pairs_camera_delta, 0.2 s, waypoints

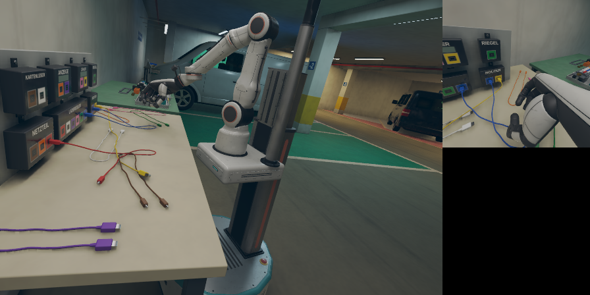R -382 -214 1193, -50 86 -12, -80 -40 46, 10, tips 24 44 155, 25 89 157, 9 62 105, -14 57 94, -30 56 85. Base. Camera 1210, 18 -93 -31

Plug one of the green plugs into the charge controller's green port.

position x=+1 y=-1 z=+1 rotation rx=+0.3 ry=-1.4 rz=-0.5 grip=-1 thumb thumb_x=+0 thumb_y=+0 thumb_z=+0 index index_x=-1 index_y=+0 index_z=-1 middle middle_x=+0 middle_y=+0 middle_z=+0 ring ring_x=+0 ring_y=+0 ring_z=+0 little little_x=+0 little_y=+0 little_z=+0
